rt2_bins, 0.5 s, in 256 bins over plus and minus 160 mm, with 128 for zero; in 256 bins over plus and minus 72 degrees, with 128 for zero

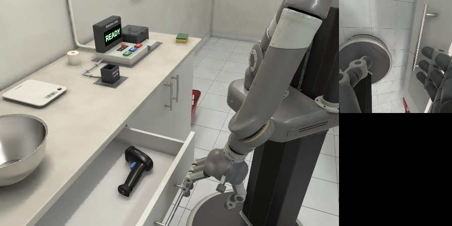R 358 179 110, 20 -21 -96, 68 -67 29, 98, tips 0 -62 176, 30 59 178, 0 60 178, -30 59 178. Camera 709 707 792, -33 -77 -54, -92 39 0

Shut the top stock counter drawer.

0 133 127 49 127 127 128 90 128 128 128 128 128 128 128 128 128 128 128 128
